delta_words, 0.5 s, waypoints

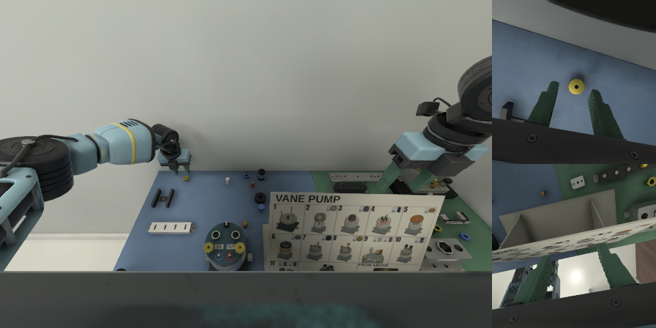R 330 302 232, 0 100 0, 100 0 -1, 60. L -275 565 503, 0 99 13, 100 -1 6, 40. Base. Head 0 46. Camera 623, 0 72 70, 100 0 0

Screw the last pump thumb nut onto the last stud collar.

R right 0 L right 5 down 33 tipnear 1 B500500500
